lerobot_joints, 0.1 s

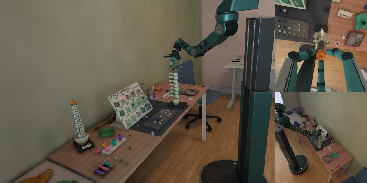R joints 63 53 56 43 -113 93, 385 -448 358, 0 0 -100, -76 -65 0, 34, tips 0 -26 153, 22 13 153, -22 13 152. Torso joints 819. Base. Camera 474 1413 841, 14 -93 -33, -99 -11 -12
{"j1.pos": 63.0, "j2.pos": 53.2, "j3.pos": 55.8, "j4.pos": 42.8, "j5.pos": -113.0, "j6.pos": 92.5, "grip.pos": 23, "thumb_x.pos": 0.0, "thumb_y.pos": -25.6, "thumb_z.pos": 152.5, "index_x.pos": 21.9, "index_y.pos": 12.7, "index_z.pos": 152.5, "middle_x.pos": -22.0, "middle_y.pos": 12.7, "middle_z.pos": 152.4, "t1.pos": 819.1, "forward.pos": 0.0, "left.pos": 0.0, "turn_left.pos": 0.0}

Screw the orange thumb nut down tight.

{"j1.pos": 63.0, "j2.pos": 53.3, "j3.pos": 55.7, "j4.pos": 42.7, "j5.pos": -112.8, "j6.pos": 92.7, "grip.pos": 19, "thumb_x.pos": 0.0, "thumb_y.pos": -21.6, "thumb_z.pos": 152.5, "index_x.pos": 18.4, "index_y.pos": 10.7, "index_z.pos": 152.5, "middle_x.pos": -19.0, "middle_y.pos": 11.2, "middle_z.pos": 152.4, "t1.pos": 819.1, "forward.pos": 0.0, "left.pos": 0.0, "turn_left.pos": 0.0}
